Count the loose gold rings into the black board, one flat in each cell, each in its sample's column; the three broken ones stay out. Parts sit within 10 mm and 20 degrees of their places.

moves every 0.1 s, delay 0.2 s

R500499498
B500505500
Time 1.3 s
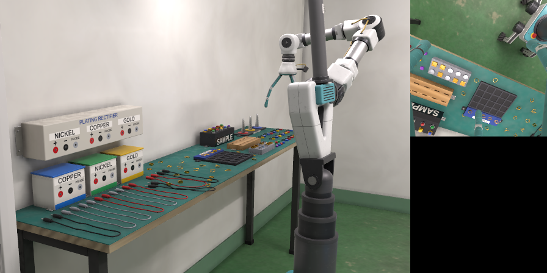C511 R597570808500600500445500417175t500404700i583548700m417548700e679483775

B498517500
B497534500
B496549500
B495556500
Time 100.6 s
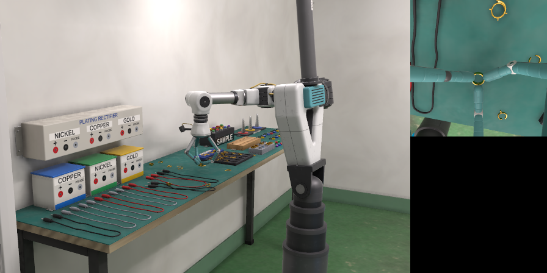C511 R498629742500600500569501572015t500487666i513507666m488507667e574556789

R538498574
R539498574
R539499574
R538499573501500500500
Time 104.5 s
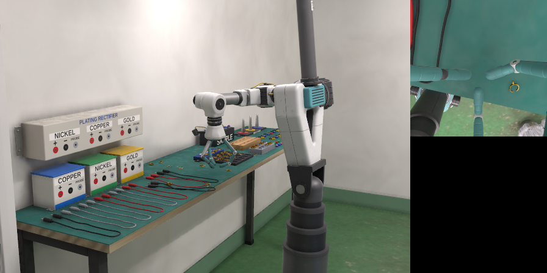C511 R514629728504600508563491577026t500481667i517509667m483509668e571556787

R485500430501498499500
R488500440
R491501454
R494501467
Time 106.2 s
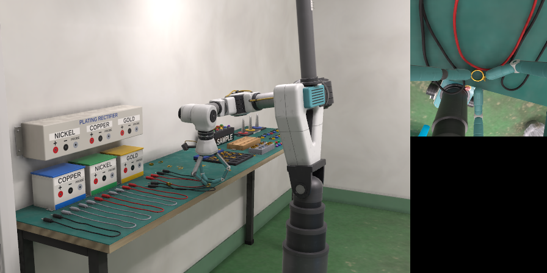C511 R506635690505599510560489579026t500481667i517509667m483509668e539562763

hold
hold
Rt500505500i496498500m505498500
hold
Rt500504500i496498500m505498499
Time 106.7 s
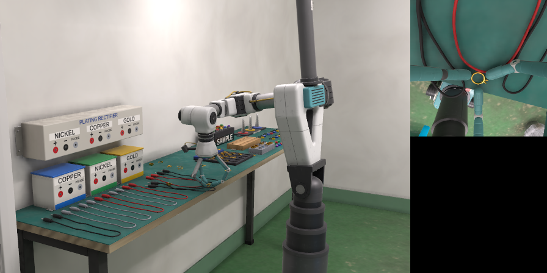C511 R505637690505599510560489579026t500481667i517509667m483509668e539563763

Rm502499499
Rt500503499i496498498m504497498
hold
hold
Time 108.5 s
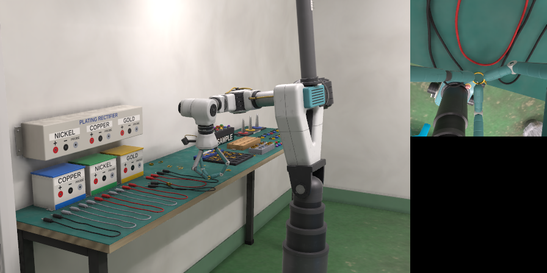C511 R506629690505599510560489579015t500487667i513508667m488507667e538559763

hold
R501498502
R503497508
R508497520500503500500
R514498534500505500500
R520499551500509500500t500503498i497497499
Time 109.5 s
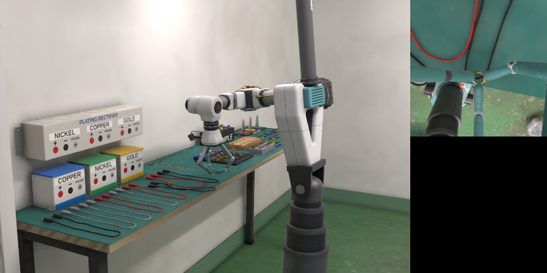C511 R511629705506599509566489574015t500487667i513507668m488507667e551558775

R532499584500522499500
R532498584500523499500
R532498584501523499500e584488521
R533498583501523499500
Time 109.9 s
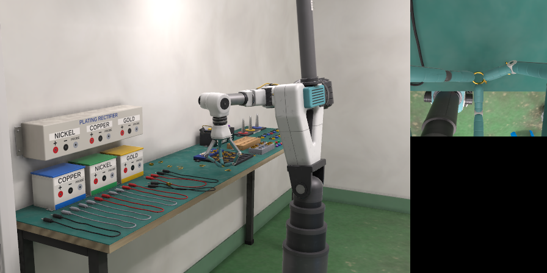C511 R522629735508599507583490555015t500487667i513507668m488507667e577557790

R533499583501522499500
R531499582501520500500
R530500579501518500500
R527503571501514500500
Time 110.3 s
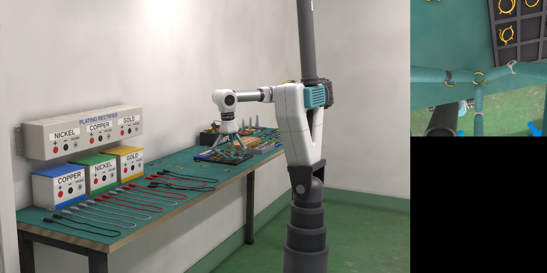C511 R532629762510599504594489533015t500487667i513507668m488507667e603553795

R524506559501511499500
R517509543501507499500
R510512525
R505511511t500501499i498498499m501499499
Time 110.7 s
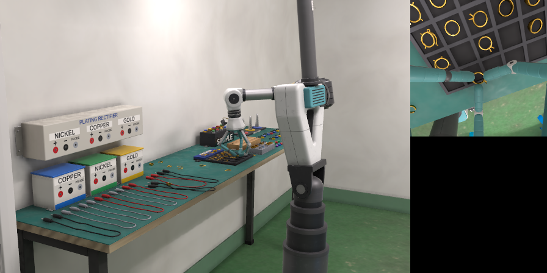C511 R541630784511599503598489518015t500487667i513507668m488507667e620552795

Rt500501500i499500500m501500500
Rt500499500i501501500m499501500
R500500499t500498500i502501500m498501500
Rt500497500i503501500m497501500
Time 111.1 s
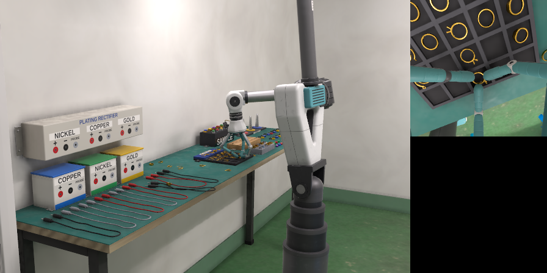C511 R543634789512599503598488515015t500487667i513507668m488507667e623553795

Rt500496500i503502500m496502500
Rt500496501
hold
hold
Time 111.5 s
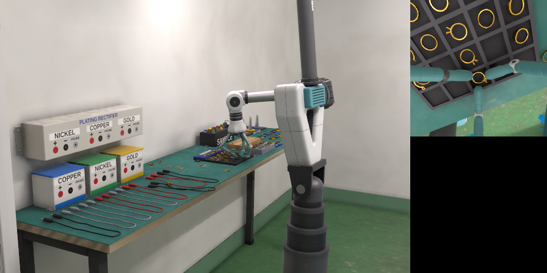C511 R543634789512599503598488515023t500483667i516509668m485509667e623553795

hold
R497491497500502501500
R492485494501505501500t500498501
R476482485501513501500e477496503
R459486475502523501500t500498500i502501500m498501500
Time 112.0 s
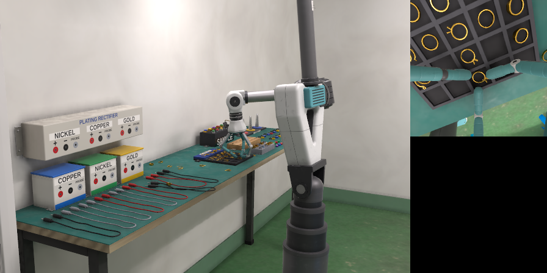C511 R543633789511599503598488515026t500481667i517510668m484509667e623553795

R445491468502534501500
R439495465503542501500m498501500
R440497465504547501500
R443498466504549502500
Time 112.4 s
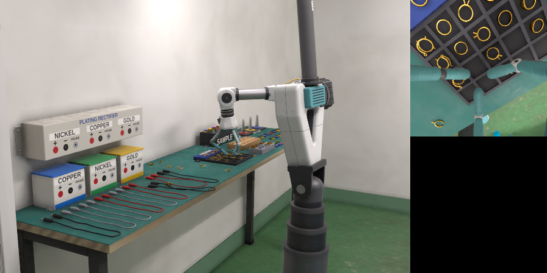C511 R530629782511599502599490489030t500479668i519511668m482510667e612552796

R445498467504550502500
R446498468503550502500
R446499468503550501500
R445499468503549501500e445504483
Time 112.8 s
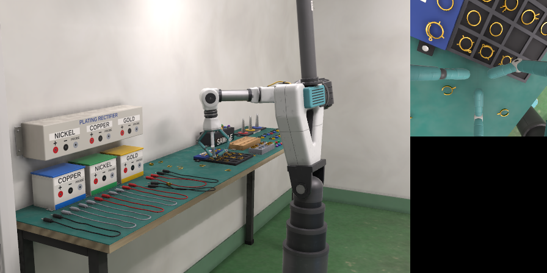C511 R511628771510599501579492440030t500479668i519511668m481511667e592555794

R443499467503548501500
R442499466503546501500
R446499468502539500500
R452500472502531500500
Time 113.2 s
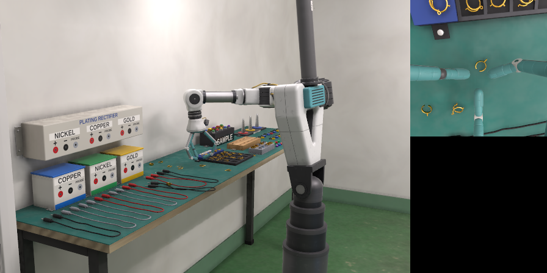C511 R493629761509600498537495407030t500479668i519511668m481511667e574556789

R463501478502521500500
R474502484501514501500
R485501490
hold
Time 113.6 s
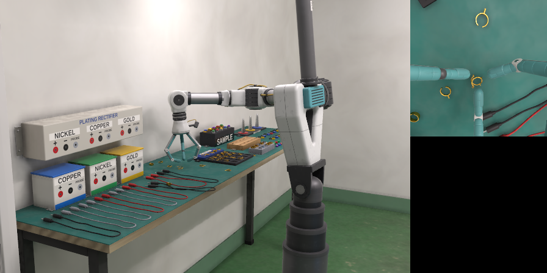C511 R478629753509600497504497400030t500479668i519511668m481511667e558557781

hold
hold
hold
hold
R501505499501502500500
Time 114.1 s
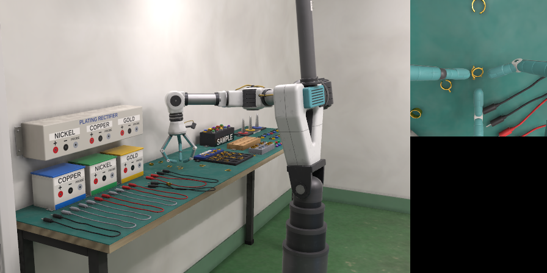C511 R475630751508600497500497400030t500479668i519511668m481511667e555558779

R501511499501503500500
R501515498501504500500
R501516498500503500500
R500513498
R500510499
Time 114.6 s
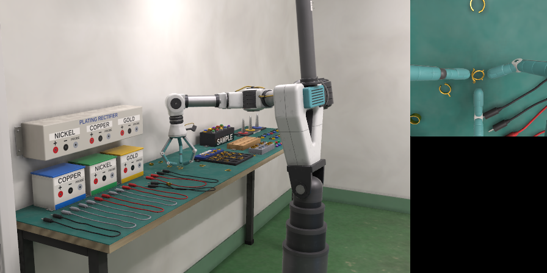C511 R476633751508600497497498400030t500479668i519511668m481511667e555559778

R500506499
R501504499
hold
hold
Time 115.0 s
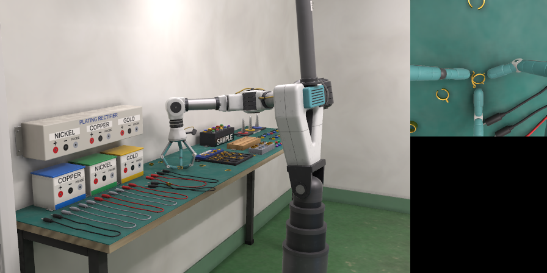C511 R476637751508600497495497400030t500479668i519511668m481511667e555561778

Rt500503500i497498499m503499500
Rt500505500i495497499m504498500
Rm504498500
Rt500504500i496498500m504497500
Rt500504500i496498500m504497500
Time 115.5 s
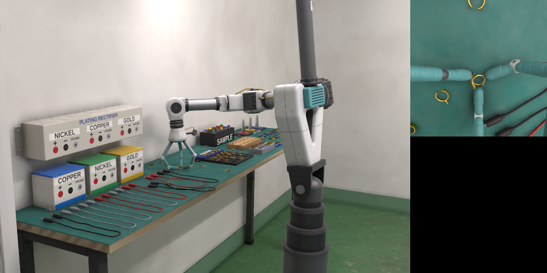C511 R476637751508600497496497400023t500483667i515509667m484509667e556561778

Rt500502499i498499499m502499499
Rt500502499i497498498m503498498
hold
Rt500503499i497498499m503497499
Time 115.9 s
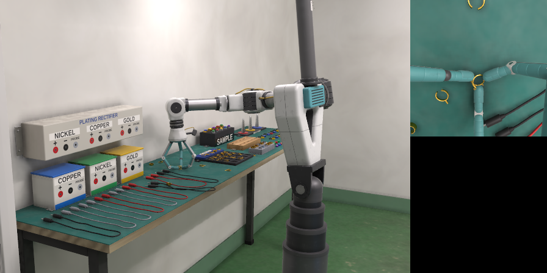C511 R476637751508600497495497400016t500486667i512507667m487508667e556561778

hold
Ri498498499m503498499
hold
hold
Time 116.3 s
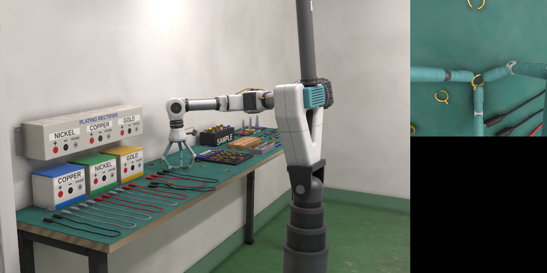C511 R476637751508600497496497400016t500486667i512507667m488507667e556561778

R500493499
R503487500
R513480503500498500500
R527476508500494500500
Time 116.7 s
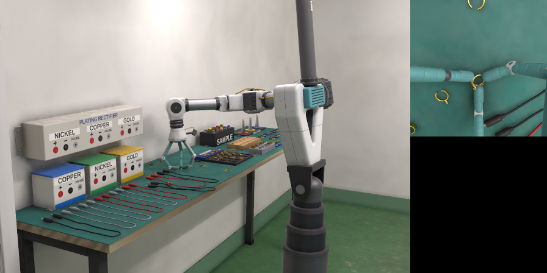C511 R476637751508600497496497400015t500486667i512507667m488507667e556561778

R544479514500488500500
R559484520500482500500
R570491523500476500500
R576495525500473500500
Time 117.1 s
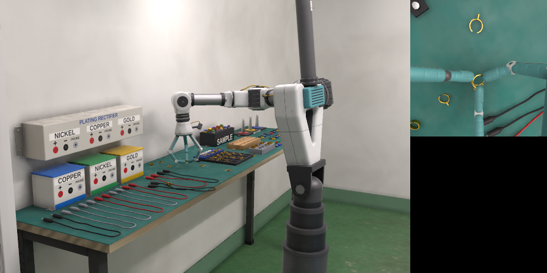C511 R484630754508600498503497400015t500486667i512507667m488507667e562558782

R578498526500471499500
R577499526500471499500m503497499
R573500524500473499500
R567502521500477499500m502497498
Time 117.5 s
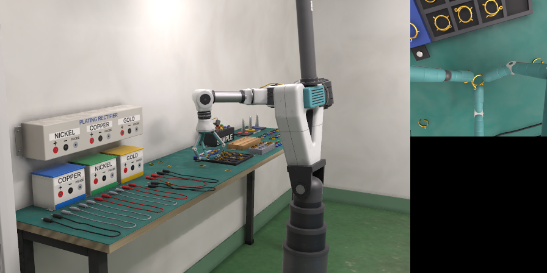C511 R505629762507600500528498404015t500486667i512507667m488507667e583557792

R556505517500483498500i499498499m502498498
R544509514500488498500
R527512508e529497500
R514512504t500502500i499499500m501498499
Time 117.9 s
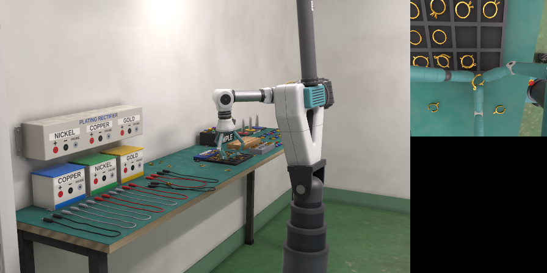C511 R529630770508600502554498416015t500486667i512507667m488507667e606555795

R505508500500499500500t500501500m500499500
Rt500499500i501500500m499500500
R500501499i502501500m499501500
Rt500498500m498501500
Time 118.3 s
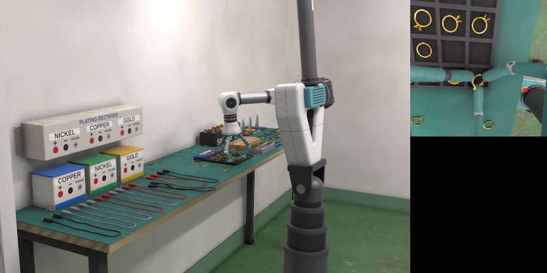C511 R534634772509600502558497418016t500486667i512507667m487507668e613555795

Rt500497500i503502500m497501500
Rt500494500i505503500m495503500
Rt500495500i505503500m495503500
Rt500496500i504502500
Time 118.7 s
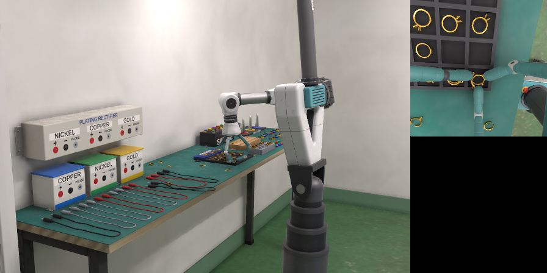C511 R534634772508600502558497418022t500483667i514509667m485508668e613555795

hold
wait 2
R501489499
R503478502
R512467516501496503500
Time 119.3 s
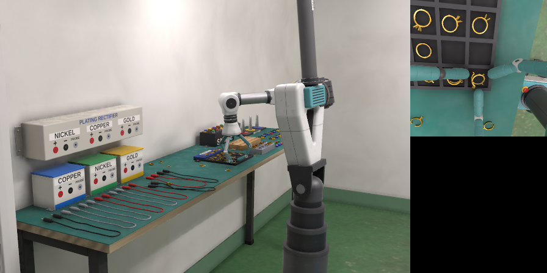C511 R534634772508600502558497418032t500478667i519511667m481511668e613555795

R523463531502492506500
R536470549504487510500
R544479559506483513500
R548489563508481514500
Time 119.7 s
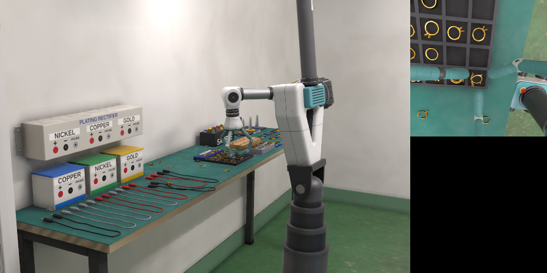C511 R537626776506600503560499420032t500478667i519511667m481511668e619552795

R547494563509480514500
R543497557508483512500
R536498550507486509500
R528498538506490506500
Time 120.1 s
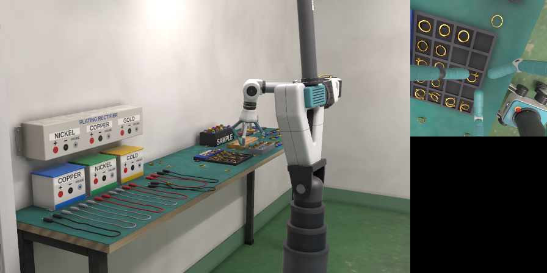C511 R549621796490599510574514434032t500477667i519511667m481511668e646547789

R520498527504494504500
R512498515
R506499507501499501500
hold
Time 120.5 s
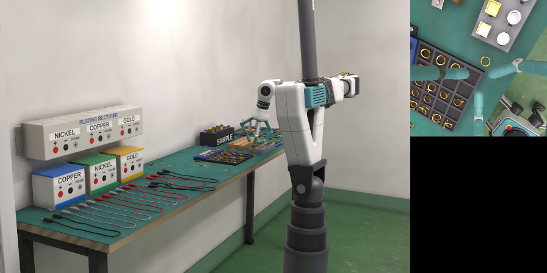C511 R559621811480597514580525445032t500477667i519511667m481511668e660543781

hold
hold
hold
Rt500504505i499500504m501499504
Rt500521515i493498520m506496520
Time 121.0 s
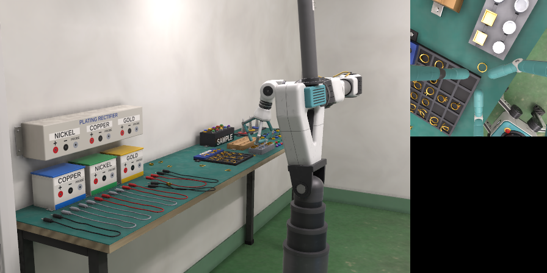C511 R560621813479597515580526446032t500477667i519511667m481511668e662543780

Rt500545521i488498536m510494536
Rt500565513i480494536m517489535
Rt500573493i481494521m517490521
Rt500554484i486495506m512492507
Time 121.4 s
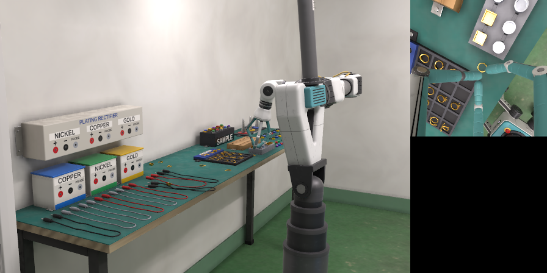C511 R560621813479597515580526446018t500511689i514512699m485508699e662543780

Rm507496500
Rt500505496i495498498m505499498
Rt500481512i495494489m503501490
Rt500454522i502495468m495506469
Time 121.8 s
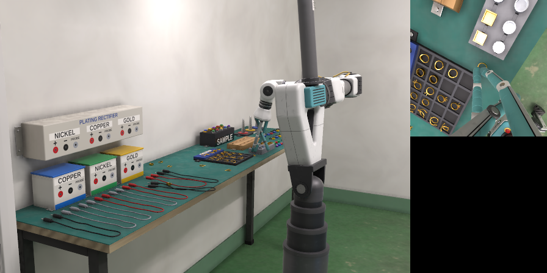C511 R560621813479597515580526446045t500575676i500508712m497498712e662543780

Rt500438520i512500449m489511446
Rt500448511i516503447m484514449
Rt500470504i512502465
Rt500480505i503503483
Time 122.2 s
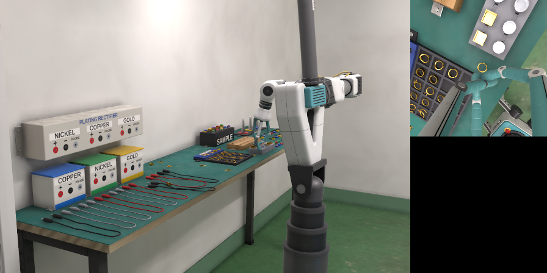C511 R560621813479597515580526446018t500532692i506503673m494497668e662543780

Rt500494500i503501496m498502497
hold
R500502498t500497501
R500509498
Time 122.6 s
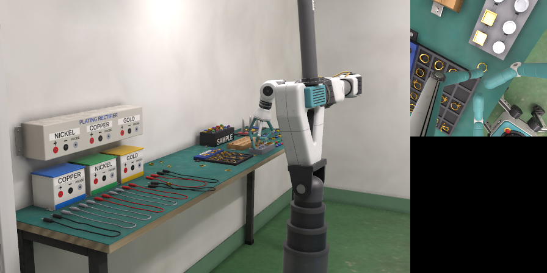C511 R560621813479597515580526446009t500502699i514508646m486508647e662543780

R500516498
R500518498
R500515499
R500511498
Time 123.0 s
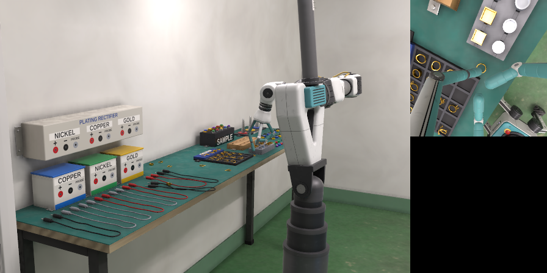C511 R560624813479597515580526446009t500500700i514508646m486508646e661543780

R501508499
R503504498
R507502499
R510499498
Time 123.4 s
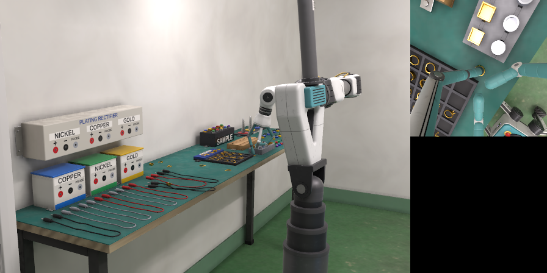C511 R560629813479597514580526446009t500500700i514508646m486508646e661543781

R511499498
R510498498
R506498499
R501496499
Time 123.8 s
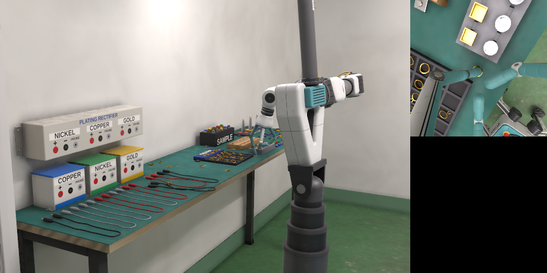C511 R563629813479597515580526446009t500500700i514508646m486508646e663543779

R498491499
R497485499
R498480499
R499478498e503501499
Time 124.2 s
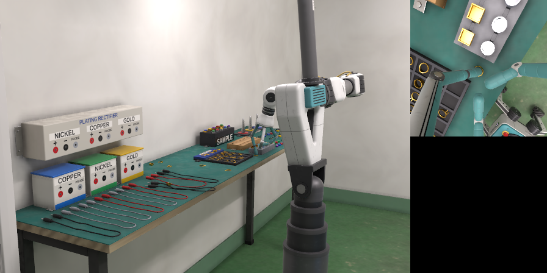C511 R564628813479597515580526446009t500500700i514508646m486508646e664542779

R500481498e503503499
R500487498
hold
hold
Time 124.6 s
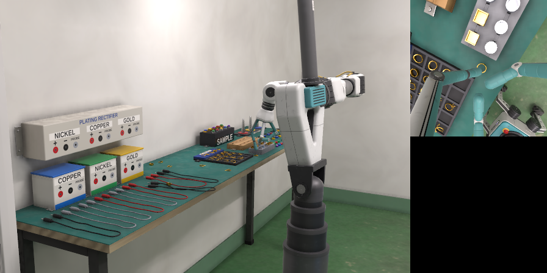C511 R563622813479597515580526446009t500500700i514508646m486508646e664542778

hold
hold
R492494502499504500500
R482491505499509499500
R468490510497520498500
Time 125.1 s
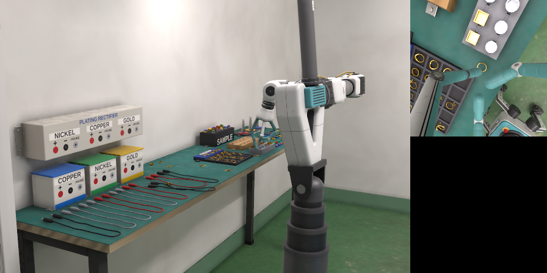C511 R563621813479597515580526446009t500500700i514508646m486508646e664543778

R458492513496530496500
R454494514496539496500
R455495513496543495500
R458496512498544495500
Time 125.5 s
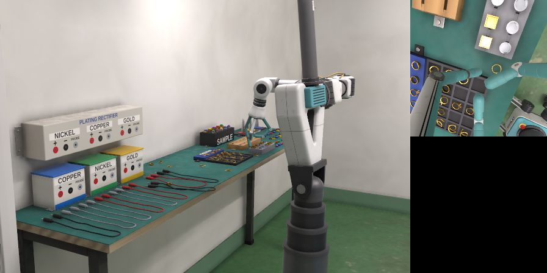C511 R554619816485598515567521429009t500500700i514508646m486508646e655545784

R460497511499544495500
R462498511501544496500
R463499511502544496500e438503511
R464498511504544496500
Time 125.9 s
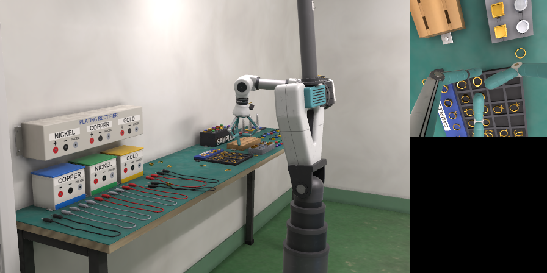C511 R542618821498599516527516405009t500500700i514508646m486508646e634548793

R464498510505544496500
R464498510507544496500
R463498511508543496500
R461499512510543496500
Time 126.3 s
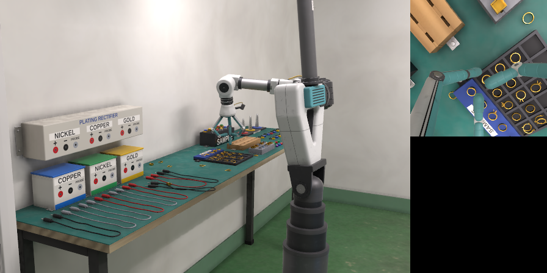C511 R531618825511598517480519404009t500500700i514508646m486508646e613549796

R459500513511542497500
R456501513512540497500
R456502513512537498500
R462505510510528498500
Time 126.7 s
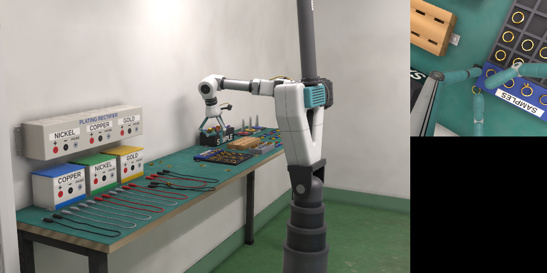C511 R519618829524595518440529426009t500500700i514508646m486508646e592549794

R472507507507518499500
R485506504
R494502502502503500500
R499500500
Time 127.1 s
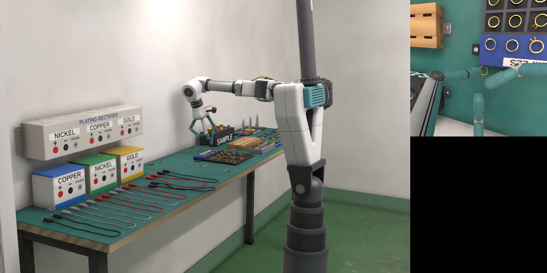C511 R507620833532593519422537450009t500500700i514508646m486508646e570549788

hold
hold
hold
hold
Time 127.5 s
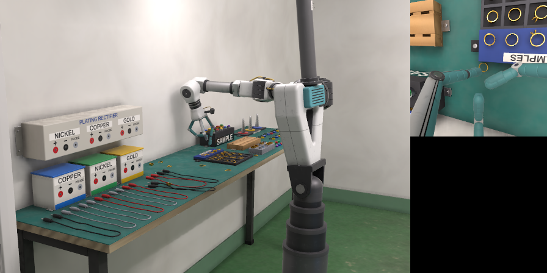C511 R506621834532593519421537452009t500500700i514508646m486508646e567549786

hold
R501498498
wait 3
R501506498
R502513499
R502518499
R501517499
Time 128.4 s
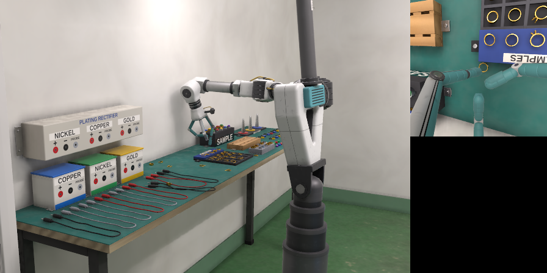C511 R507621834532593519421537452009t500500700i514508646m486508646e567549786

R501513498
R500509498
R499506498
R496503498
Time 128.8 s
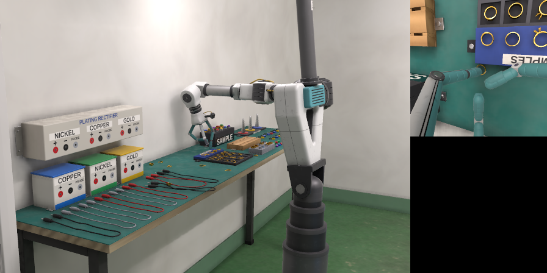C511 R507627834532593519421537452009t500500700i514508646m486508646e567552786

R493501497
R491499497
R490498496
R492497497
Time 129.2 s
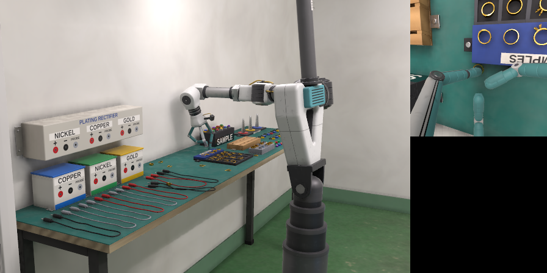C511 R506629834532593519421537452009t500500700i514508646m486508646e566553785

R497496498
R502494499
R504488499
R503483499
